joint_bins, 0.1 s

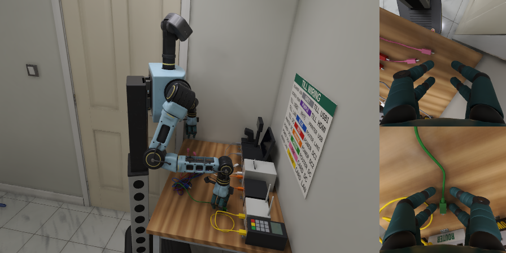R joints -29 5 19 118 13 -91 -61, 256 -351 16, 0 0 -100, 68 73 0, 24, tips 19 -20 131, 19 20 131, -19 20 131, -19 -20 131. L joints -31 31 -9 139 21 -100 -61, 244 234 98, 0 0 -100, 0 100 0, 31, tips 18 23 131, 19 -24 131, -19 -23 131, -19 23 131. Torso joints 870. Base. Camera -114 -1136 798, 22 88 -41, 97 -22 6

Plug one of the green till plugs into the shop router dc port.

128 128 128 128 128 128 128 40 128 132 128 128 124 128 128 123 128 128 133 128 128 128 128 128 128 128 128 69 128 128 128 128 128 128 128 128 128 128 128 128 128 128 128 128
